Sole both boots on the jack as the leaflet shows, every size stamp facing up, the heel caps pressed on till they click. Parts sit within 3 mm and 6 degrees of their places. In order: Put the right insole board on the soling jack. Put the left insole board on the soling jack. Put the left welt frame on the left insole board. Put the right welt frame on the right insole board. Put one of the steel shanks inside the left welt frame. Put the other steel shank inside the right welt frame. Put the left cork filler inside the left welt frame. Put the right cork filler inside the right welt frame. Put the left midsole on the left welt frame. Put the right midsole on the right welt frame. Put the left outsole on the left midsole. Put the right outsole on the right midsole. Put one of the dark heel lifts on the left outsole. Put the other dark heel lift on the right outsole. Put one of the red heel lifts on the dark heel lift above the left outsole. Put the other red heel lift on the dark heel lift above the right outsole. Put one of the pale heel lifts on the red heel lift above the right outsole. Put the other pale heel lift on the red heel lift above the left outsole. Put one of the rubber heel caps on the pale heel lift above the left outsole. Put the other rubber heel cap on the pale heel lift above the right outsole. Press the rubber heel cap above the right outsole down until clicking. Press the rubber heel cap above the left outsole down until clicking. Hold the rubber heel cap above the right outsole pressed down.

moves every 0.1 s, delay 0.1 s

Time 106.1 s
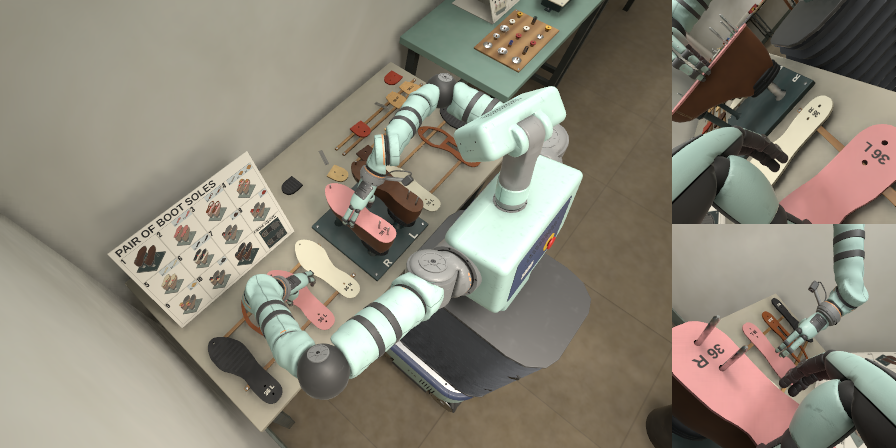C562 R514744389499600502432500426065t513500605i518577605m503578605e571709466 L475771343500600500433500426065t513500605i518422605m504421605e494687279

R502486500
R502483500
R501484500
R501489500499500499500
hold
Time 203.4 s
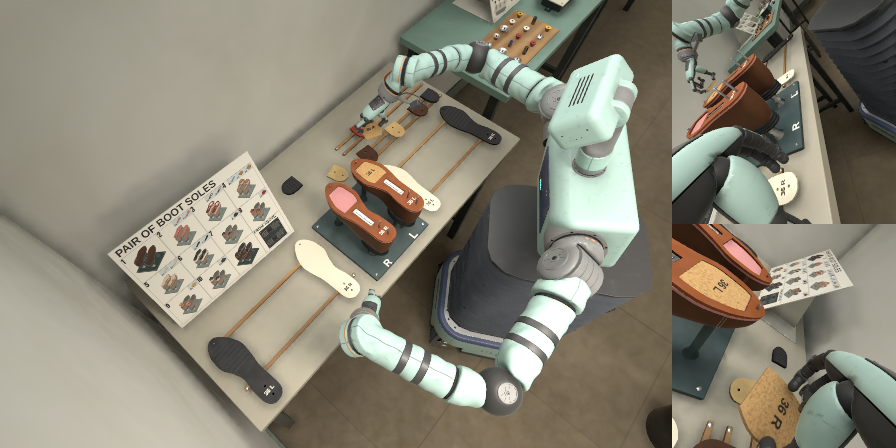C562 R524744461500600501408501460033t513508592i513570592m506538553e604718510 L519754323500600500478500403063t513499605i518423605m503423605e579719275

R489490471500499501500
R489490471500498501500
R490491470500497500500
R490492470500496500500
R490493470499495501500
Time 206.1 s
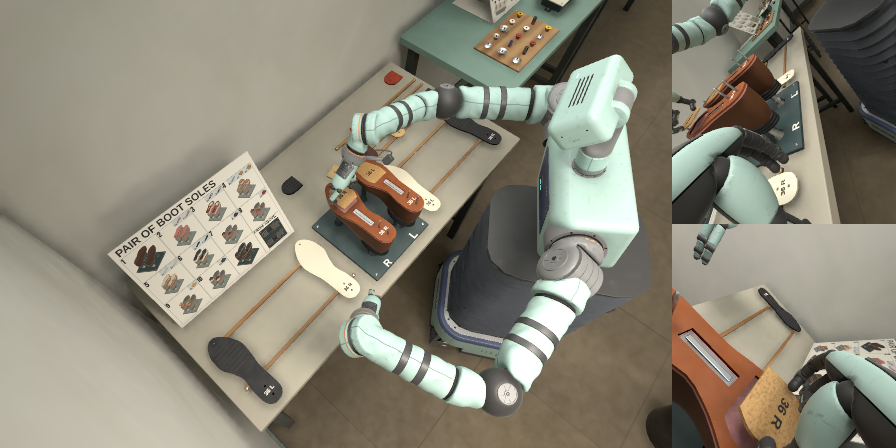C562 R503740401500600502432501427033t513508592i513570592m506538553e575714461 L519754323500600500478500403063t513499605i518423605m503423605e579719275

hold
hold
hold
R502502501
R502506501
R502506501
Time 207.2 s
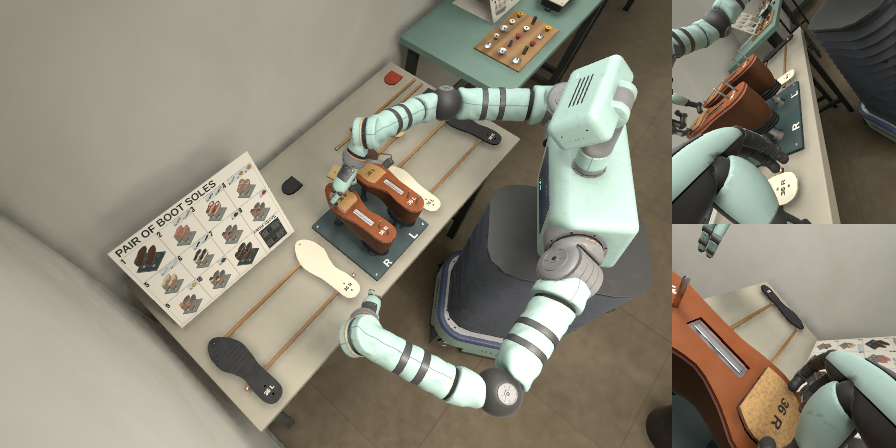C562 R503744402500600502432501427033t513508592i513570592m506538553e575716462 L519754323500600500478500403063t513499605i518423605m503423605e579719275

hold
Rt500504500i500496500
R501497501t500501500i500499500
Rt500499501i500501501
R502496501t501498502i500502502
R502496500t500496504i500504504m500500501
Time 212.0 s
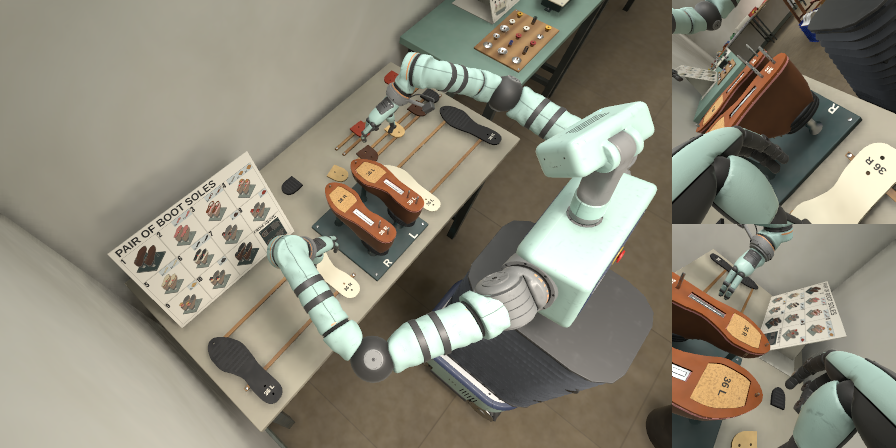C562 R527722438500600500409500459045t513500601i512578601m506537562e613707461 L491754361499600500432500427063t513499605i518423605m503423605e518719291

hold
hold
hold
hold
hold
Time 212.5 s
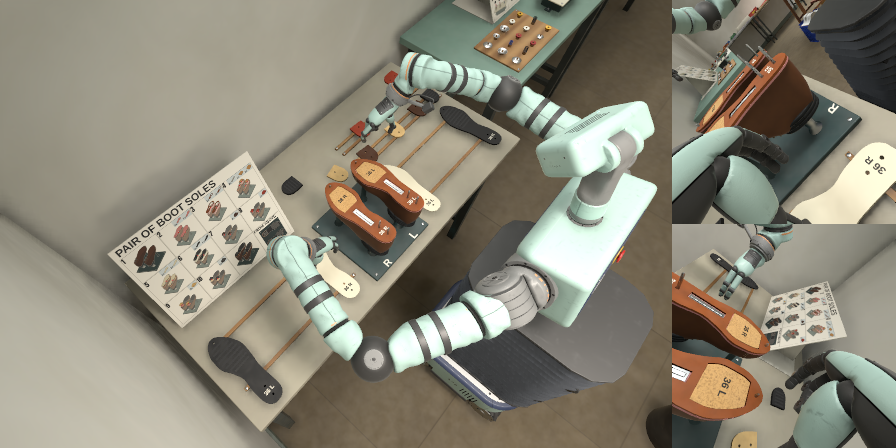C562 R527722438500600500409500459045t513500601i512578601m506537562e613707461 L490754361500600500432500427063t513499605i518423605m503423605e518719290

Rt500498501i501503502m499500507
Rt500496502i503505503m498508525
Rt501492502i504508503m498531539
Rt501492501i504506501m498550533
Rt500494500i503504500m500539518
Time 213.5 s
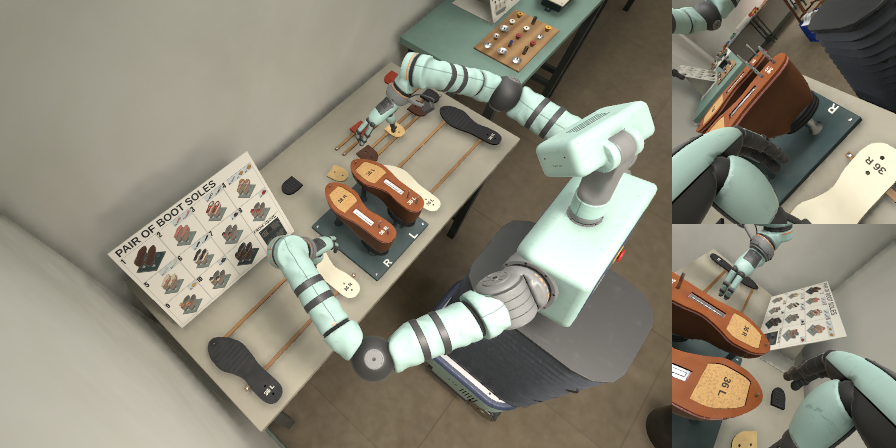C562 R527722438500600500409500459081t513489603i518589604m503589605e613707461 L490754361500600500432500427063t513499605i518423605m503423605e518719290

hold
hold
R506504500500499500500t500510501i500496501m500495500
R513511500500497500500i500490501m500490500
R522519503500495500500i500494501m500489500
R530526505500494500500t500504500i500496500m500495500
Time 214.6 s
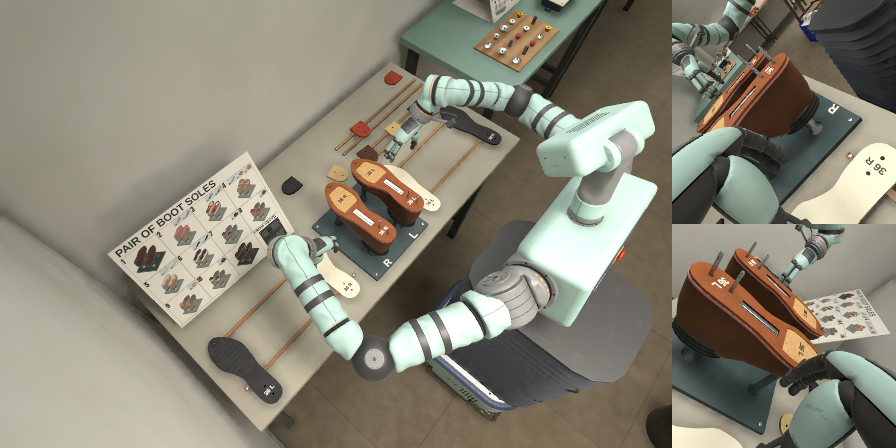C562 R548746440499600500417500444065t513501604i518578606m504579605e631725472 L491754361500600500432500427063t513499605i518423605m503423605e518719290

R525545494499488500500
R520543494500488499500
R515539494500489499500
R510530495500493500500
R505519498500497500500e503516493
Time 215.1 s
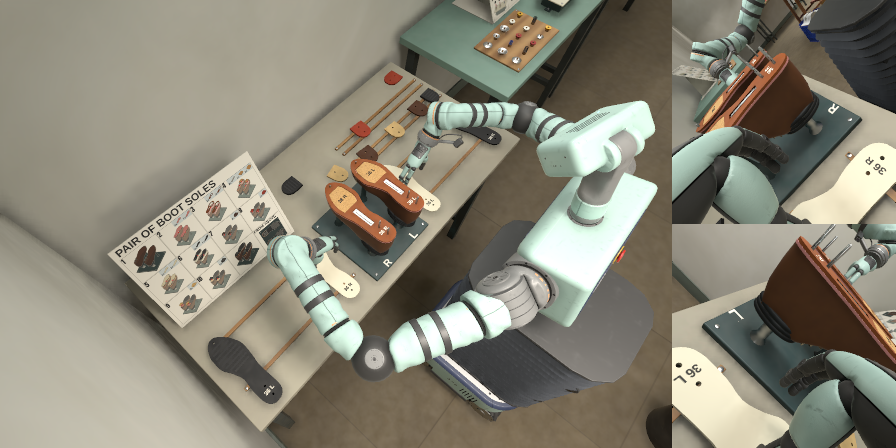C562 R559771438499600500431500428065t513500604i518578606m504579605e643743470 L490754361500600500432500427063t513499605i518423605m503423605e518720290

R502508500
R502501500
hold
hold
R501505500
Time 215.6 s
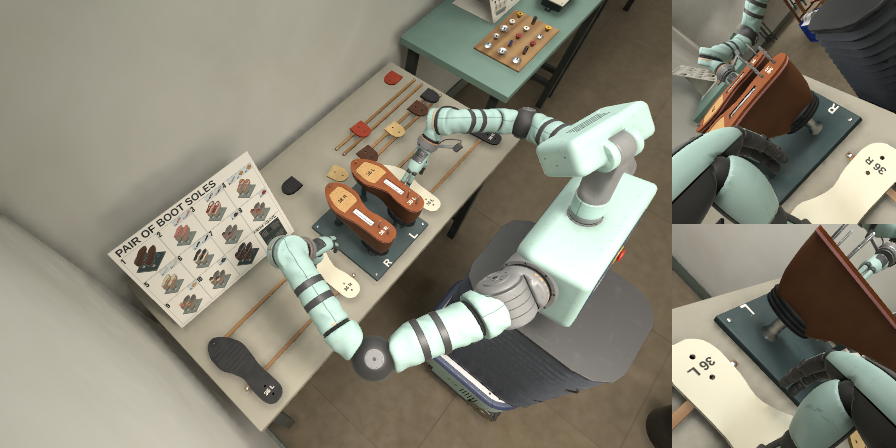C562 R559774437500600500431500427065t513500604i518578606m504579605e643745469 L490754361500600500432500427063t513499605i518423605m503423605e518720290

R500513500
R500517500
R501517500500500500500
R502513500
R501508500
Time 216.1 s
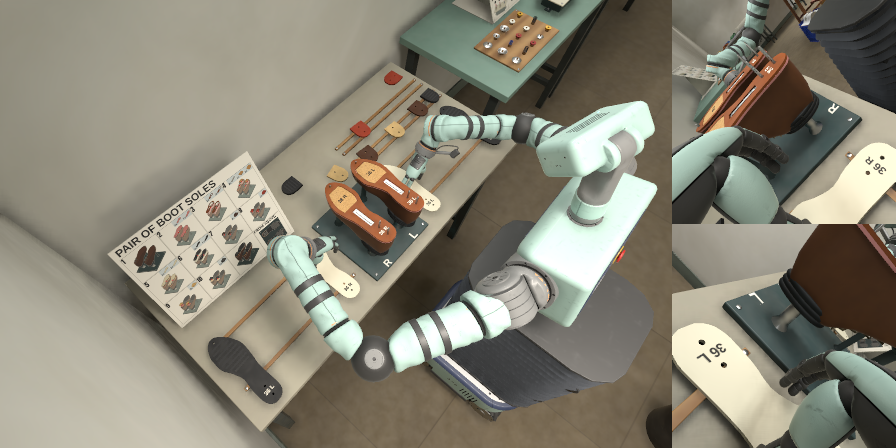C562 R559783438500600500431500427065t513500604i518578606m504579605e644750467 L490754361500600500432500427063t513499605i518423605m503423605e518720290

R501504499
hold
hold
Rt499504500i500499500m500497500
Rt499505500i500496500m500495500
Rt500504500m500495500
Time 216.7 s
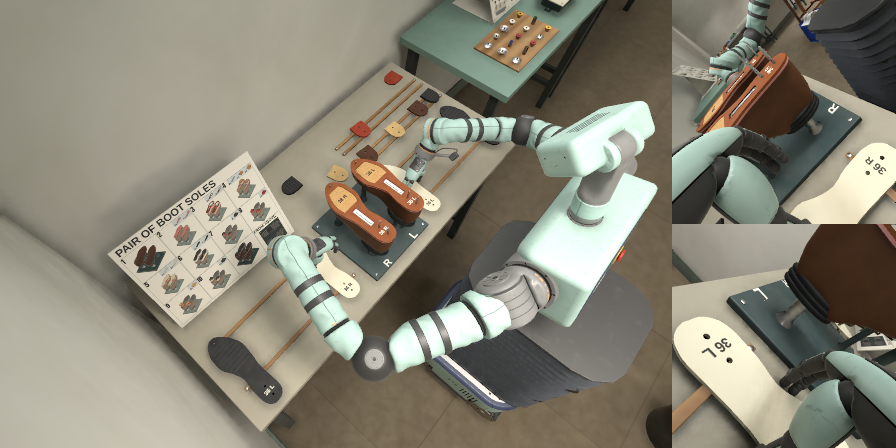C562 R559784437500600500431500427061t513503604i518577606m504576605e644751466 L490754361500600500432500427063t513499605i518423605m503423605e518720290

Ri500496500
Rt500507500i500499500
Rt500514500i500495500m500497500
Rt500517499i500493500m500495499
Ri500493500m500493499
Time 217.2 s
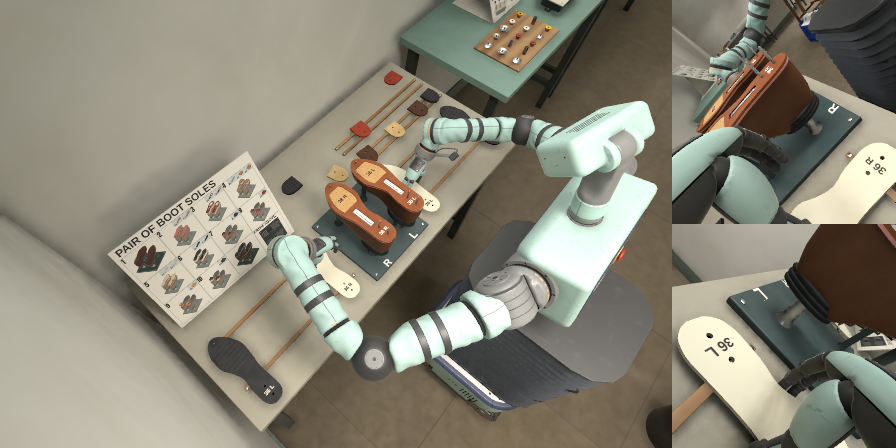C562 R559784437500600500431500427054t513508604i518573606m503576605e644751466 L490754361500600500432500427063t513499605i518423605m503423605e518720290

Rt500516499i500490500m500490499
Rt501516498m500489499
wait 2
R501498500
R501496500
R501491500
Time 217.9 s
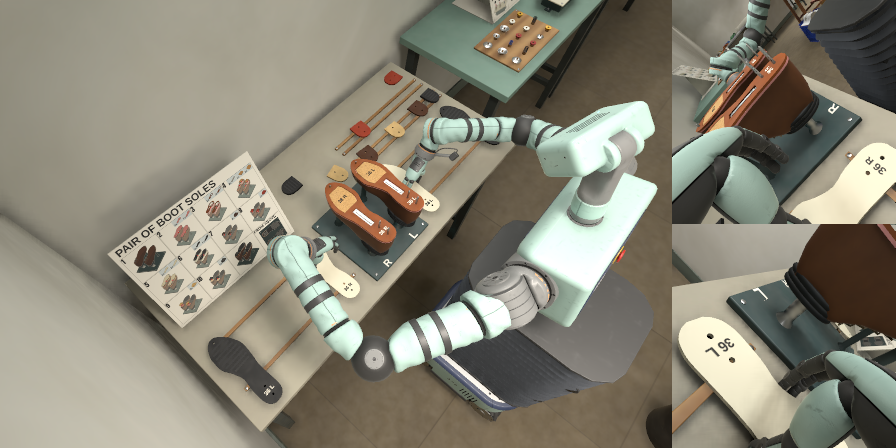C562 R559784437500600500431500427053t513508604i518571606m503575605e644750466 L490754361500600500432500427063t513499605i518423605m503423605e518720290

R501483500
R501471499500501500500
R500461498500502500500
R498453495500503500500t499517498i499492499m501491499
R496449493500504500500
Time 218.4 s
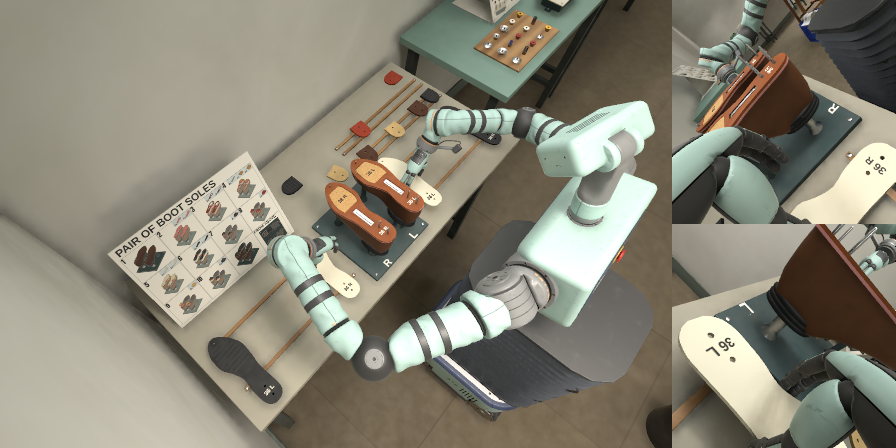C562 R559772437500600500430500428053t513508604i518571606m503575605e643744470 L490754361500600500432500427063t513499605i518423605m503423605e518720290

R495448492499503500500
R493449490499502500500e481472502
R489451487
R485454484500499500500
R479461478500497500500
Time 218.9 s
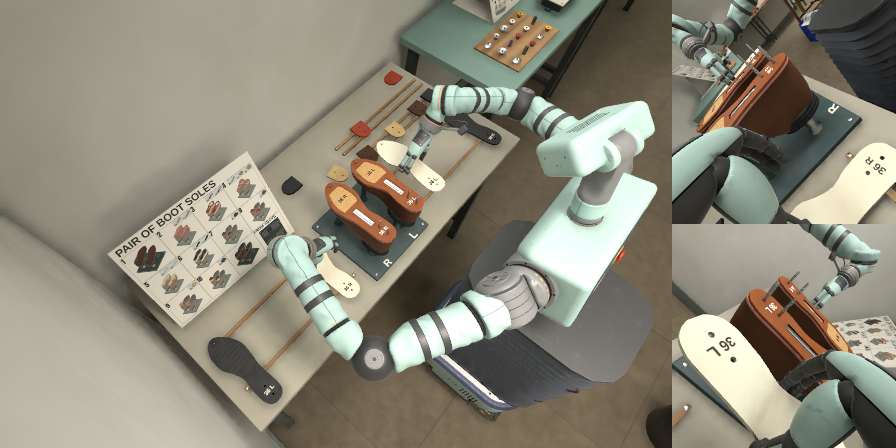C562 R554745432500600500427500432053t512508604i517571605m504575605e633727472 L490754361500600500432500427063t513499605i518423605m503423605e518720290

R474469473500495501500
R472480471500495501500
R473490472500496501500
R481498480
R490503488500499501500
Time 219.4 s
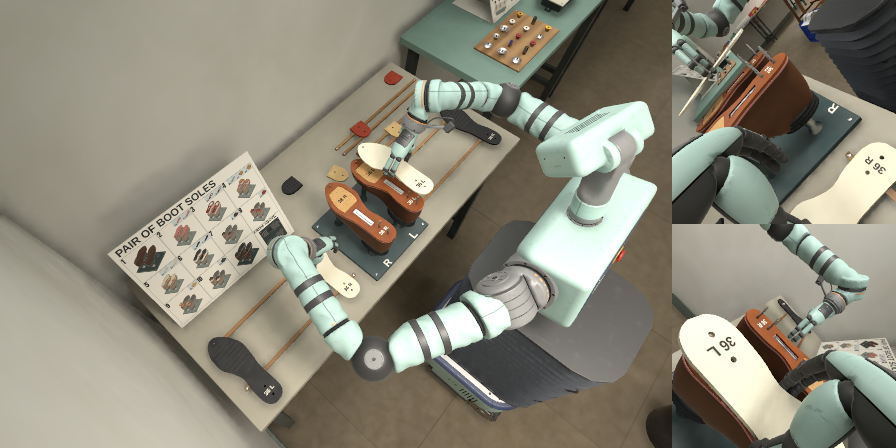C562 R540731417501600500432500426053t512508604i517571605m504575605e615715462 L490754361500600500432500427063t513499605i518423605m503423605e518720290

R496503495
R500500499
hold
hold
R502500500501500501500
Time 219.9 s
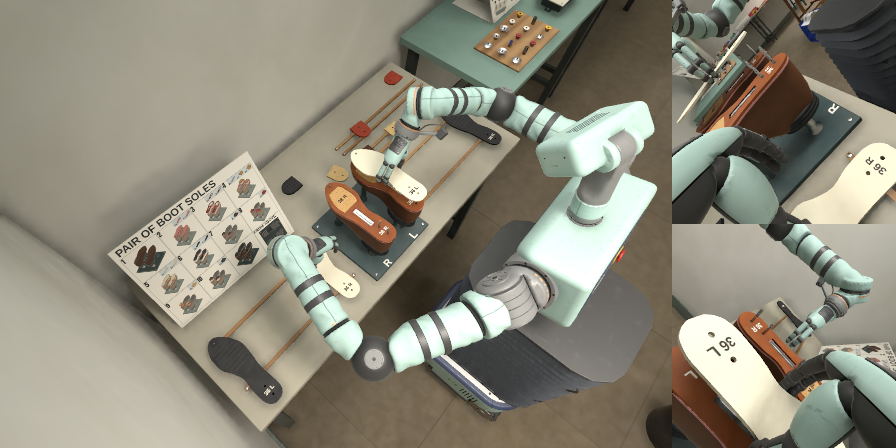C562 R536732414500600500433500426053t512508604i517571605m504575605e612715459 L490754361500600500432500427063t513499605i518423605m503423605e518719290

R503502499502499502500
R503502498502499502500
R503501499
R503500499501500501500
hold
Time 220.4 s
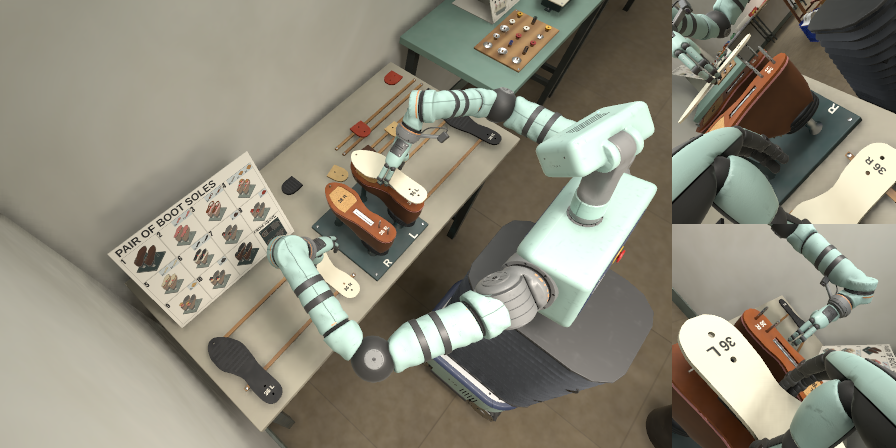C562 R537734414497600503434501425053t512508604i517571605m504575605e613717460 L490754361500600500432500427063t513499605i518423605m503423605e518720290

hold
hold
R501499500
R501500500
R502501500501500500500t501517498i500492500m499491499
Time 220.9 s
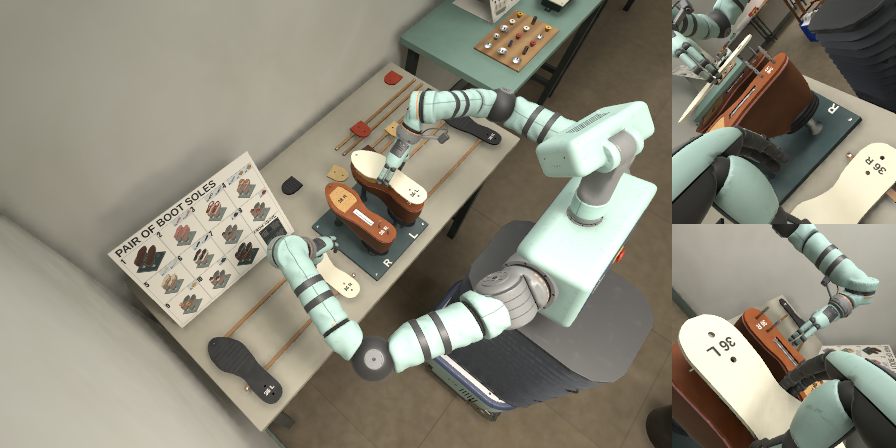C562 R537734414497600503434501425053t512508604i517571605m504575605e613717460 L490754361500600500432500427063t513499605i518423605m503423605e518720290

R502502500
R502503500
R502504500
hold
hold
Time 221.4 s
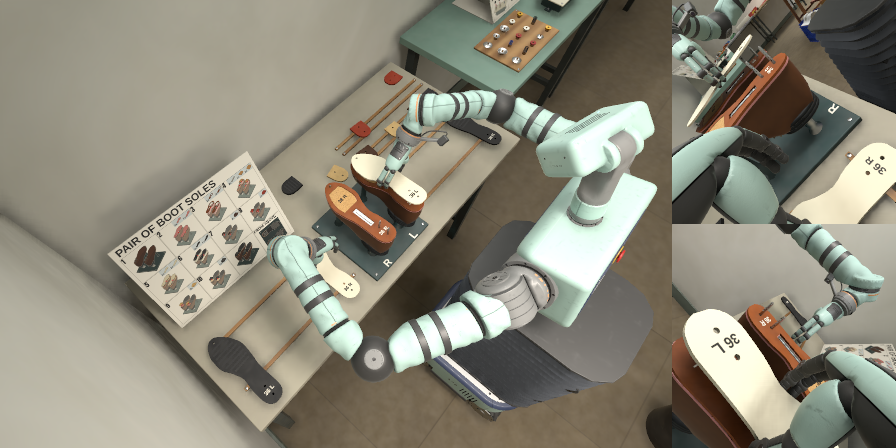C562 R537736414497600504434501425053t512508604i518571605m503575605e613718460 L490754361500600500432500427063t513499605i518423605m503423605e518720290

hold
R501496500
R501493500
R502492500
R502493500
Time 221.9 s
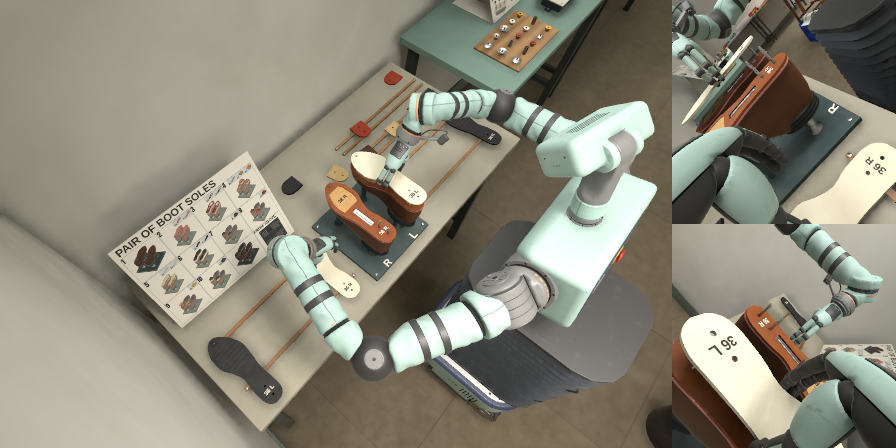C562 R537734414498600504434501425053t513508604i518571605m503575605e613717460 L490754361500600500432500427063t513499605i518423605m503423605e518720290

hold
hold
hold
R501498500499499500500
hold
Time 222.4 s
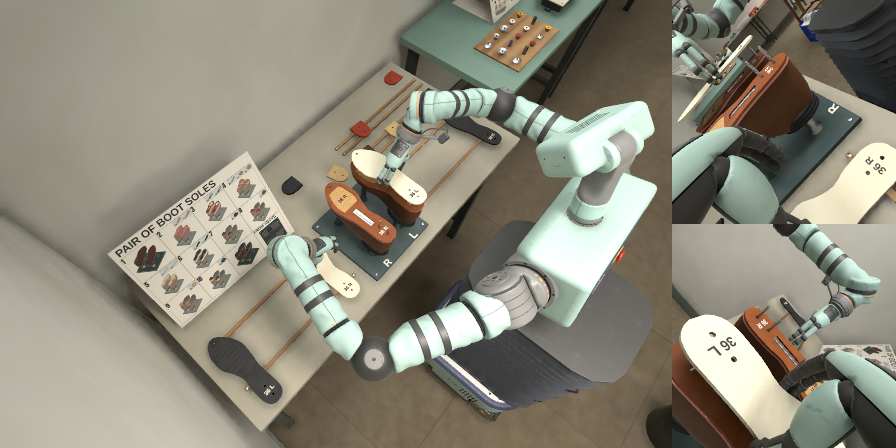C562 R537734414497600504434501425053t513508604i518571605m503575605e613716460 L490754361500600500432500427063t513499605i518423605m503423605e518720290

R502498500499499500500
hold
R502500500500499500500
R501503500
R501504500
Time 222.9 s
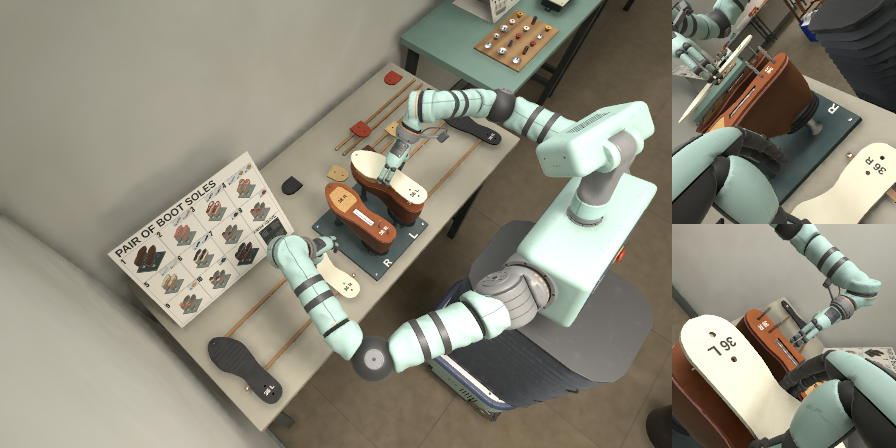C562 R537735414498600503435501424053t513508604i518571605m503575605e613717459 L490754361500600500432500427063t513499605i518423605m503423605e518720290

R502503500
R502501500
hold
hold
R502503500
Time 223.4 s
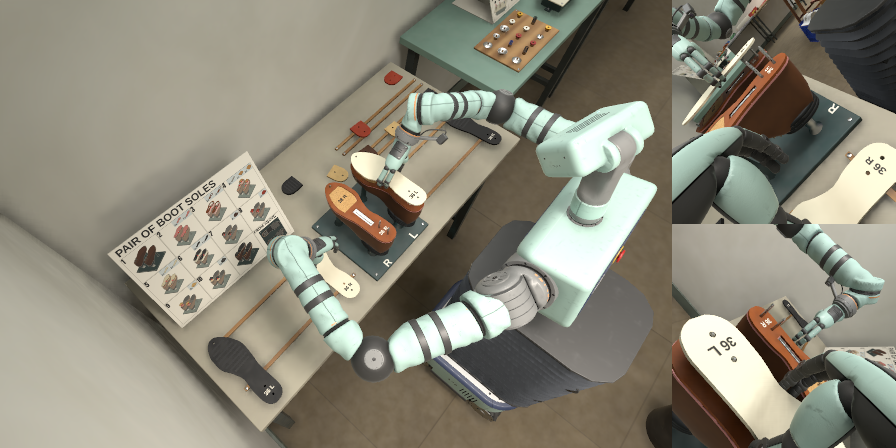C562 R537736414498600503435501424053t513508604i518571605m503575605e613718460 L490754361500600500432500427063t513499605i518423605m503423605e518720290

R502507500
R502508500
R502506500t499517498m501491499
R502504500
R501503500
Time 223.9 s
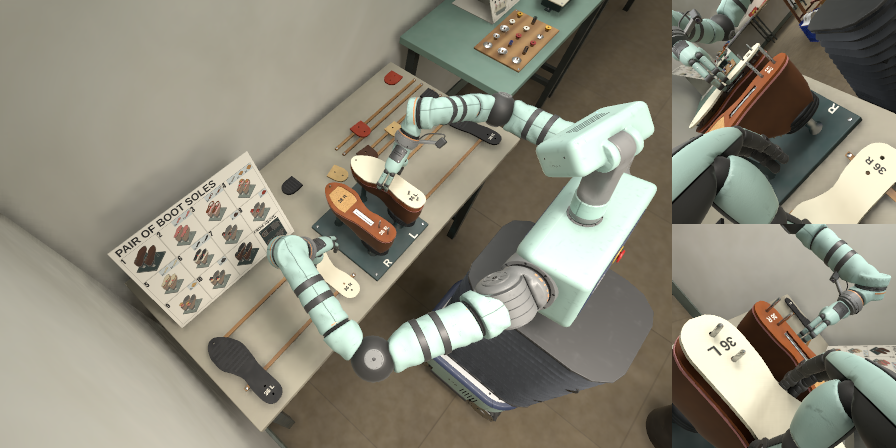C562 R537740414498600503435501424053t512508604i518572605m503575605e614721460 L490754361500600500432500427063t513499605i518423605m503423605e518720290

R501501500
R502500500
hold
R501499500
R501499500
R502500500
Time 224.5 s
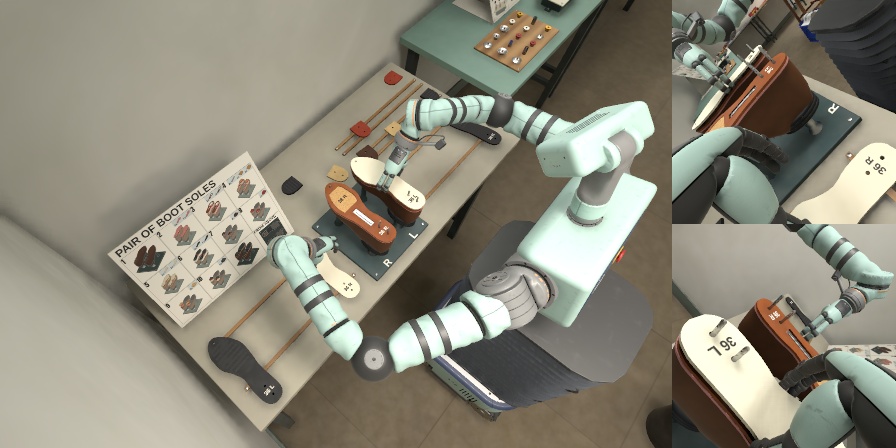C562 R537741414498600503435501424053t512508604i518572605m503575605e614722460 L490754361500600500432500427063t513499605i518423605m503423605e518720290

R502501500
R501502500
hold
hold
hold
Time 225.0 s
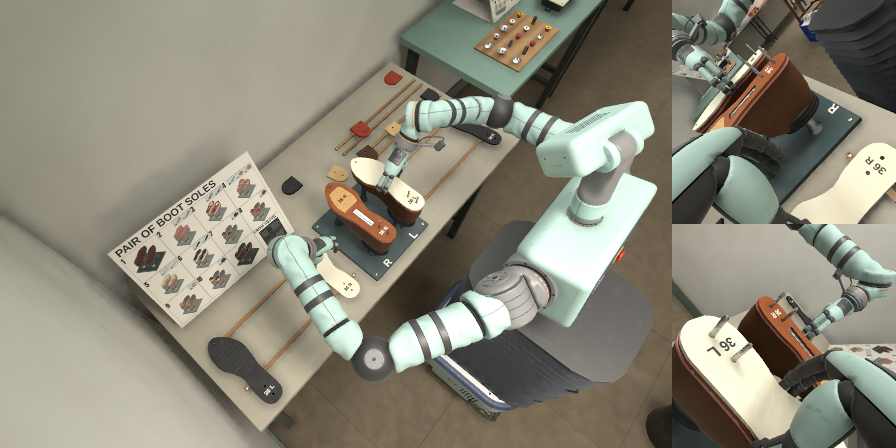C562 R537743414498600503435501424053t512508604i518572606m503575605e614722459 L490754361500600500432500427063t513499605i518423605m503423605e518720290

R502499500
Rt500512499i500494500m501494499
Rt500503500i500498500m500498500
Rt500499500i500501500m500501500
Rt500499500i500502500m500501500
Rt500499500i500502500m500502500
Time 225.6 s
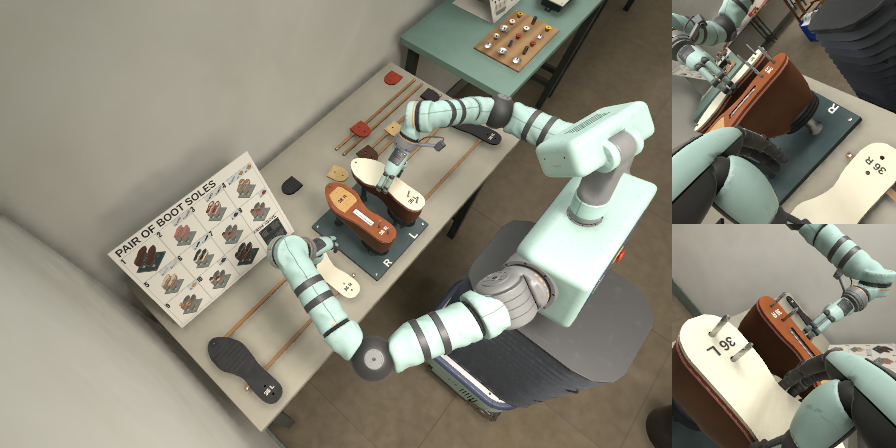C562 R537743414498600503435501424056t512506604i518573606m503576605e614722459 L490754361500600500432500427063t513499605i518423605m503423605e518720290

Rt500498500i500502500m500502500
Rt500494500i500505500m500505500
Ri500504500m500503500
Rm500501500
Rt500499500m500498500
R502497500
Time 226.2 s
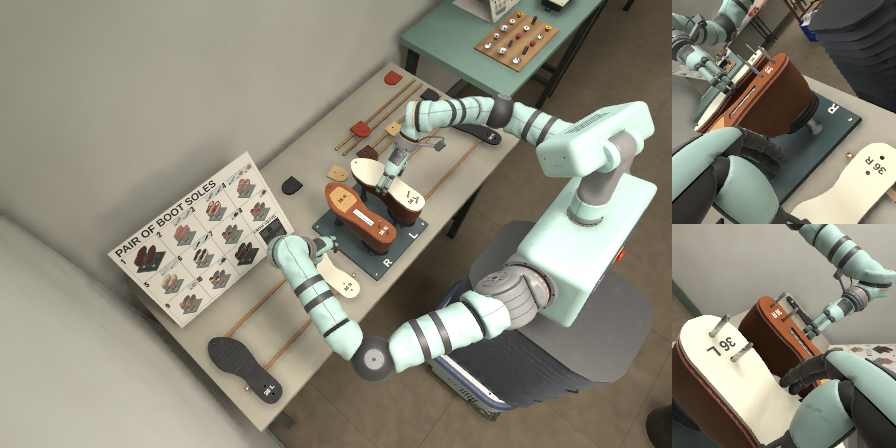C562 R537743414498600503435501424066t512500604i518578606m503580605e614722459 L490754361500600500432500427063t513499605i518423605m503423605e518720290

R502491500
R502485499
R502482499
R502484499
R501490500
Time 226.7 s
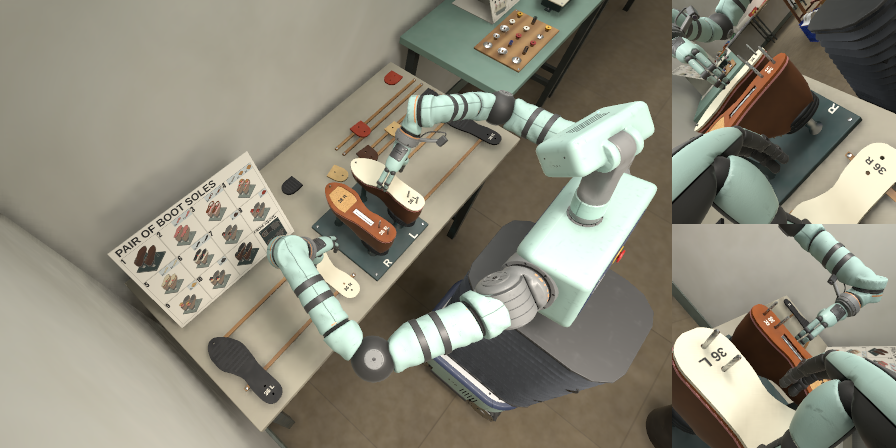C562 R537736413498600503435501424065t512500604i518578606m503578605e613718460 L490754361500600500432500427063t513499605i518423605m503423605e518720290

hold
hold
R503499501i500501500 L502499500m500499500
R507499505e503506502 L502504501t500501500i500499500
R513499511 L502510502500499500500
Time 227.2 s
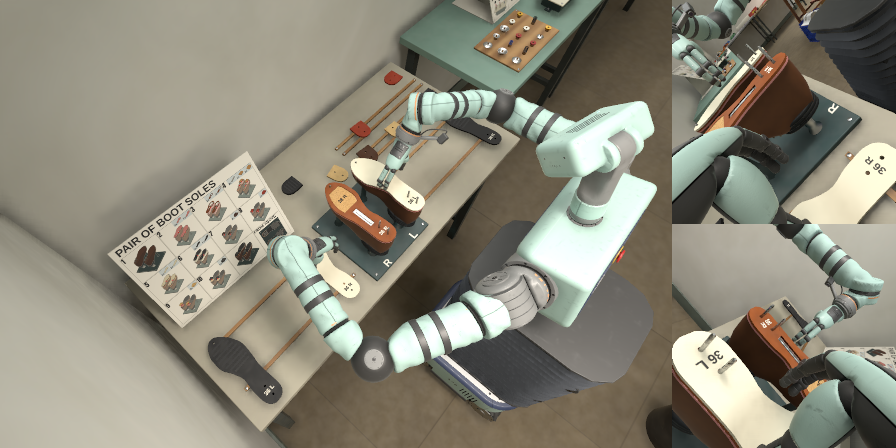C562 R538736415498600503435501424066t512500604i518579606m503578605e614718460 L490755361500600500432500427064t513499604i518423605m503422605e518720291

R522499521499501500500 L502518505500498500500
R531500530499501499500 L502526506500497500500
R536501536499502499500 L503530507
R538501538500503499500 L503528506
R539500539500503499500 L502521504
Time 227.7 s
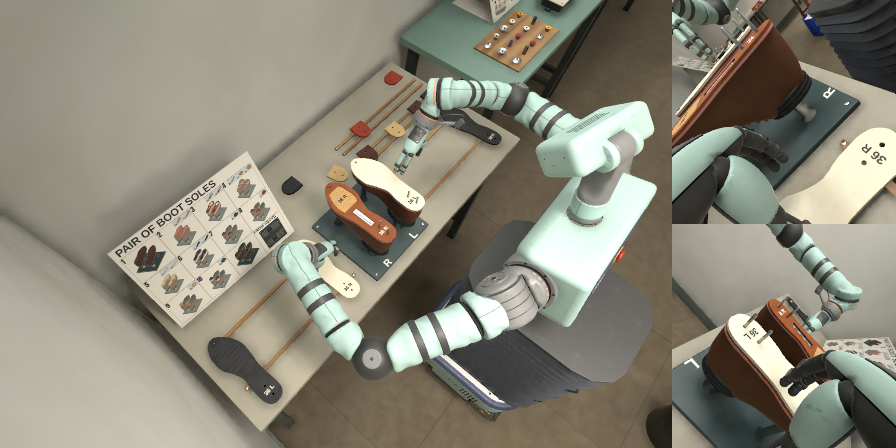C562 R554737431498600502433500426066t512500604i518579606m503578605e631721472 L491770365500600500434500424065t512500604i518422605m503422605e519729292

R539500539499502499500 L502513502
R539501539e541505513 L502506500
R539501538499499498500e539504510
R537501536499497498500
R533501533499496499500
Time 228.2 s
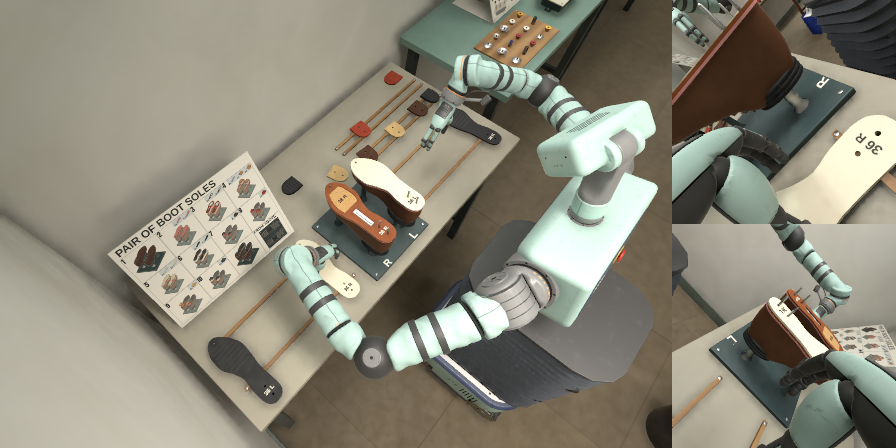C562 R572738450499600500432500427066t512500604i518579606m503578605e650723479 L491774365500600500434500424065t512500604i518422605m503422605e520731293

R525500525
R516500515500498499500
R508499507
R503498502
hold
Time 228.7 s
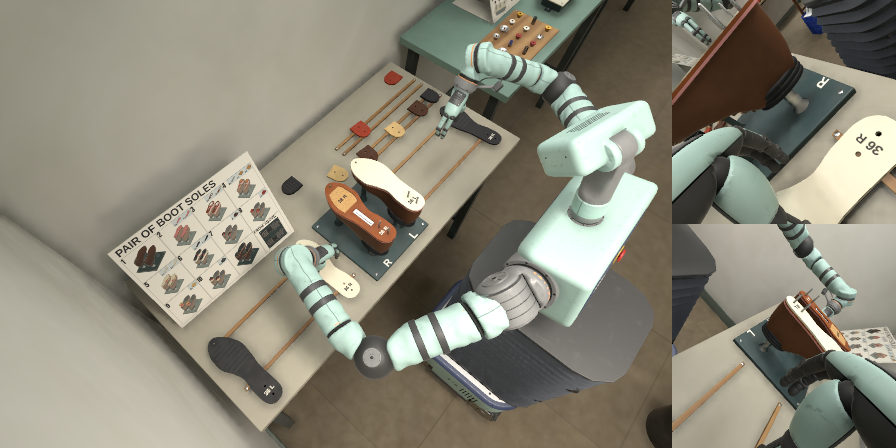C562 R582738460500600500435500424066t512500604i518579606m503578605e662722481 L491774365500600500434500424065t512500604i518422605m503422605e520731293

hold
hold
hold
R501499500
R500500499
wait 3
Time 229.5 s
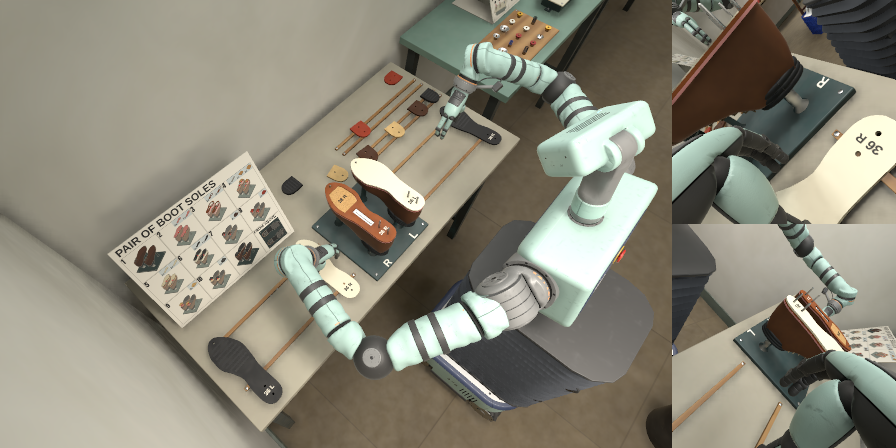C562 R581739460501600500435500424066t512500604i518579606m503578605e661722481 L491774365500600500434500424065t512500604i518422605m503422605e520731293

R502498500 L501506499500501500500
L501513499
L501516500
L501517500
L501514499
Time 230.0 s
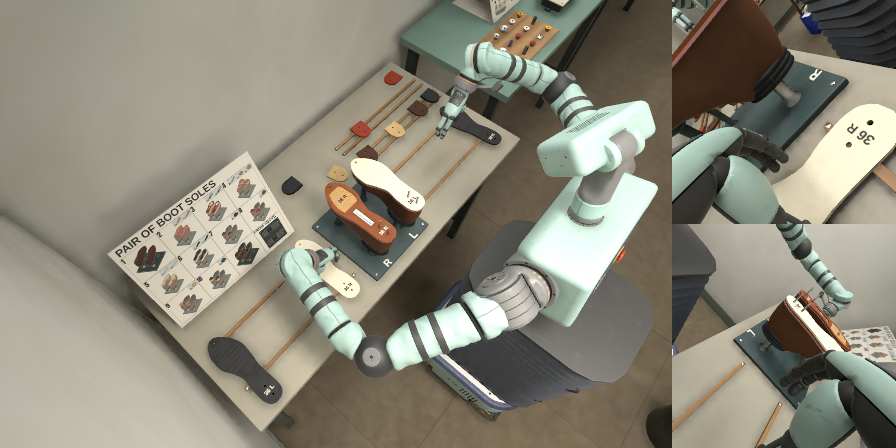C562 R582738460501600500435500424066t512500604i518579606m503578605e662722481 L491781365500600500434500425065t512500604i518422605m503422605e521735294

L501508499
L501503500
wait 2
Lt500497500i500503500m500503500
Lt500498500i500501500m500501500
Lt500492501i500505501m500502500
Lt500497500i500503500m500503500
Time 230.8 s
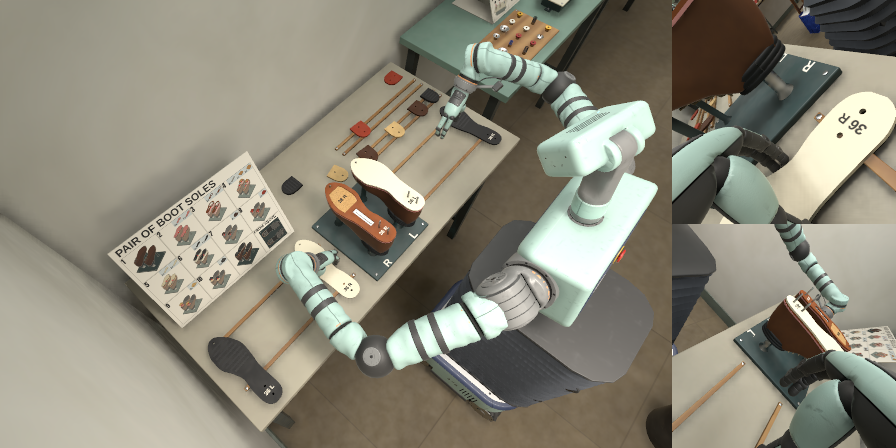C562 R582738460501600500435500424066t512500604i518579606m503578605e662722481 L491784365500600500434500425062t513498604i518424605m503423605e521737295

Lt500495500i500504500m500502500
Lt500490500i500506500m500504500
Lt501484499i500509500m500506499
hold
Lt501484498i499510499m500508499
Lm500509499
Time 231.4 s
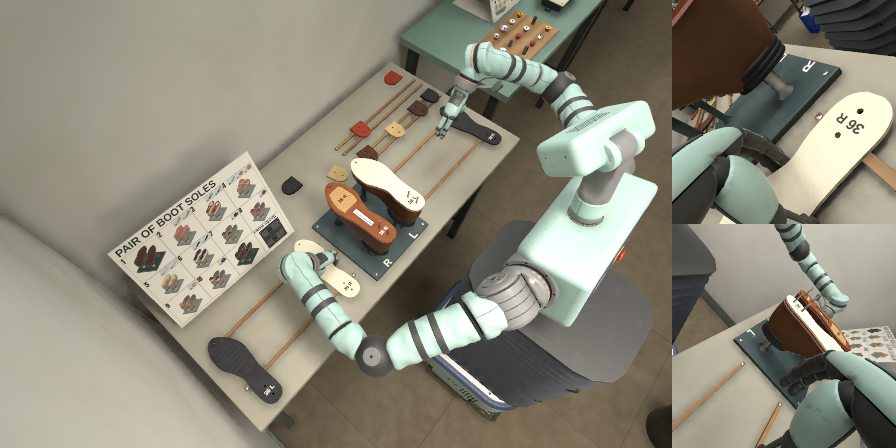C562 R582738460501600500435500424066t512500604i518579606m503578605e662722481 L491784365500600500434500425054t513493605i518428606m503424605e521737295

hold
hold
hold
hold
L501496499
L501490499
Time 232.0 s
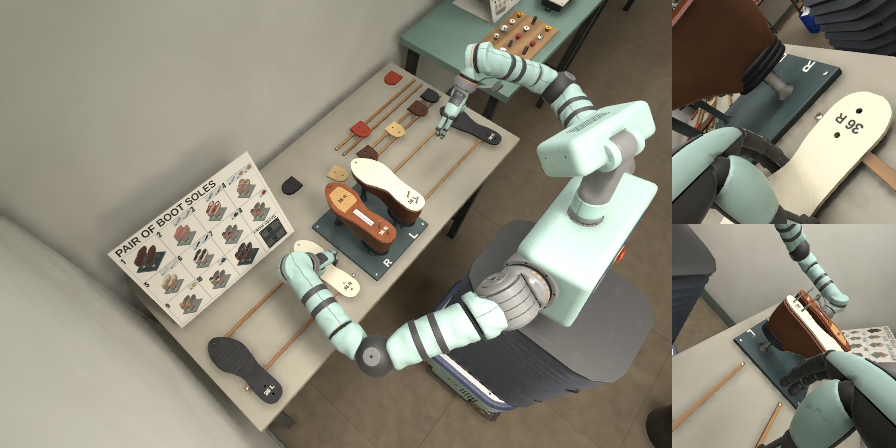C562 R582738460501600500435500424066t512500604i518579606m503578605e662722481 L491784365500600500434500425054t513494604i517429605m503426605e521736295

L502483500
L503471501500499500500t499483499m501507500
L503460501500498500500
L506453503500496500500
L508449506501495499500
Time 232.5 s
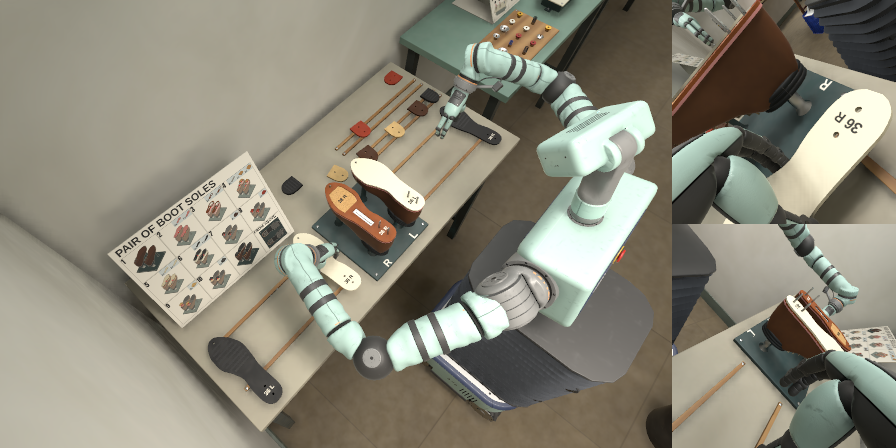C562 R582738460501600500435500424066t512500604i518579606m503578605e662722481 L492767366500600500437500423054t512493605i517429605m504425606e519727292

L510448509501495499500
L512449511500495500500
L514452515
L517455520
L522460525500502499500
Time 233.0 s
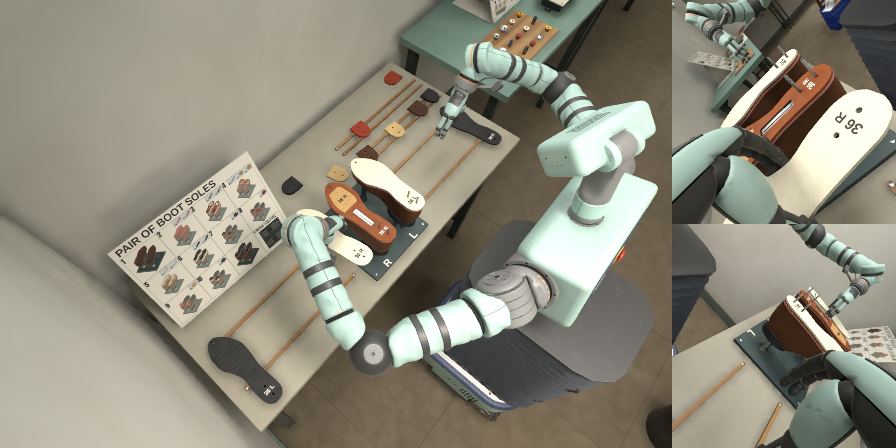C562 R582738460501600500435500424066t512500604i518579606m503578605e661722481 L499740374500600500442500419054t512493605i517429605m504425606e516715295

L527467528500504500500t502483499
L529479529501506500500
L529490528501507500500
L522498520500505500500
L514503511500503500500
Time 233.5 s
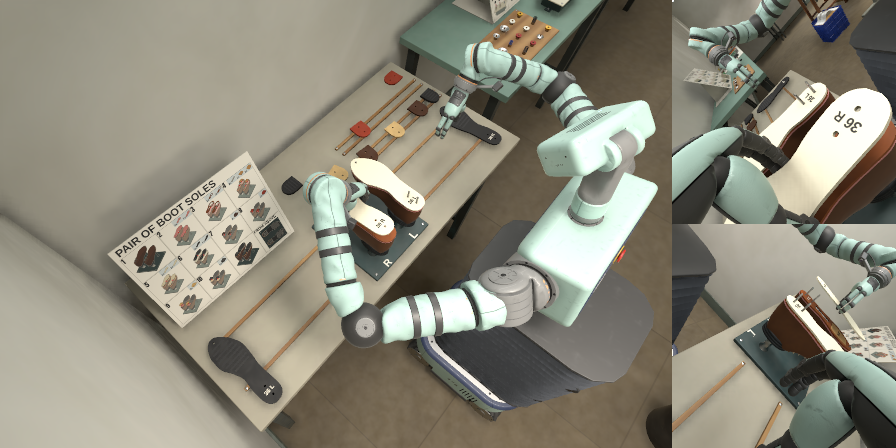C562 R582738460501600500435500424066t512500604i518579606m503578605e661722481 L512731388500600500434499425054t513493605i517429605m504425606e513713307

L507503504501502499500
hold
hold
hold
L502500499501500502500
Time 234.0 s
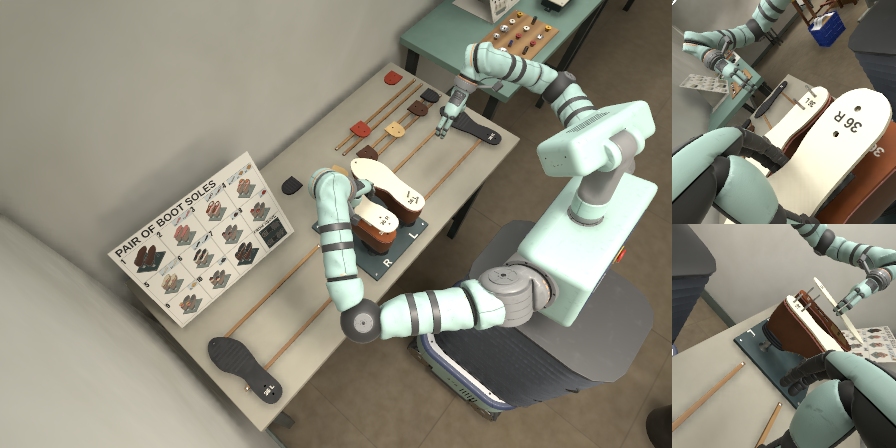C562 R582738460501600500435500424066t512500604i518579606m503578605e662722481 L514732390500600500433501426054t513493605i517429605m504425606e513714308

L502502499502500503500
L502502498503501503500
L502502498503501502500
hold
L501499499500500501500
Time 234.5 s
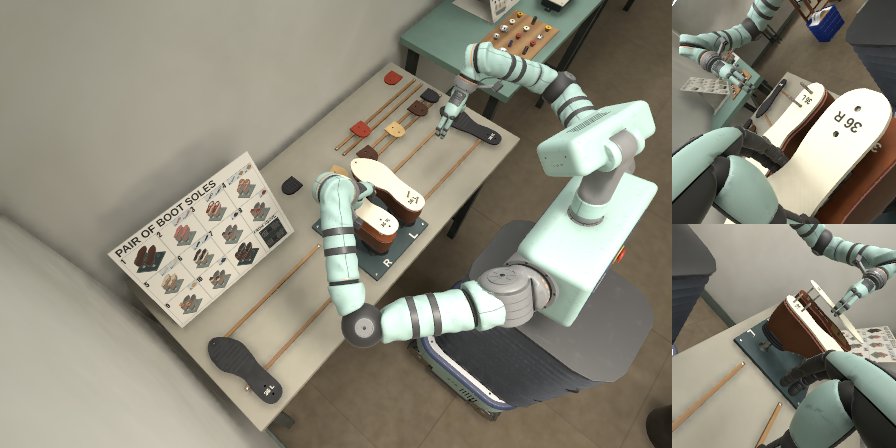C562 R582738460501600500435500424066t512500604i518579606m503578605e662722481 L514734389496600504432501427054t513493605i517429605m504425606e513716306

hold
hold
L501499499
L500500500500500501500
L500502500
L501503499
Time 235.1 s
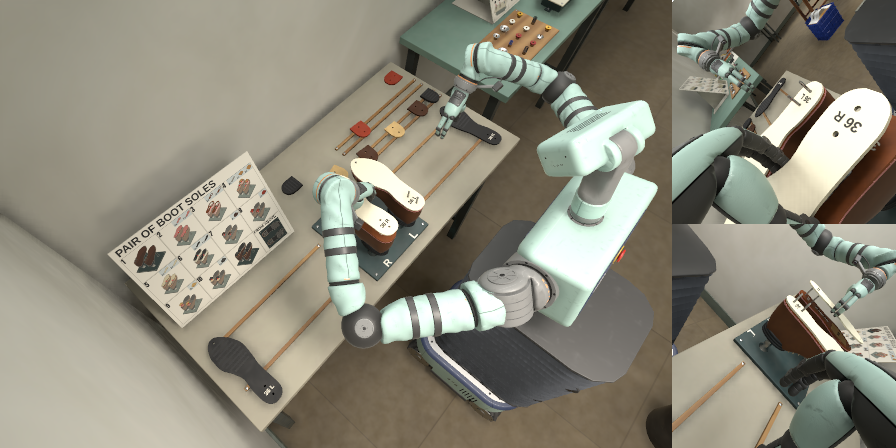C562 R582738460500600500435500424066t512500604i518579606m503578605e662722481 L514734390495600504432500427054t513493605i517429605m504425606e513716306

L501503499
L501503499
hold
hold
hold
